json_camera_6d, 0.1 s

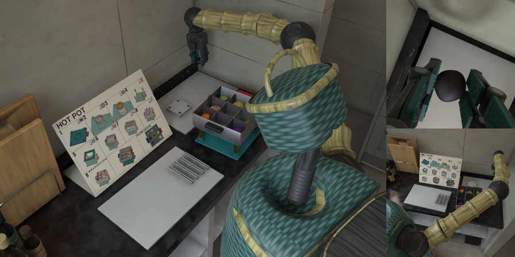R 30 -319 1818, 11 60 79, 86 35 -38, 36. Base. Camera 1121, -1 -74 -67
{"arm": {"position": [0.030, -0.319, 1.818], "rotation": [0.506, -0.718, 0.478, 0.856, 0.347, -0.383], "gripper": 0.036}, "base": [0.000, 0.000, 0.000]}

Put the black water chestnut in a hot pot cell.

{"arm": {"position": [0.034, -0.313, 1.767], "rotation": [0.392, -0.752, 0.529, 0.916, 0.267, -0.300], "gripper": 0.000}, "base": [0.000, 0.000, 0.000]}
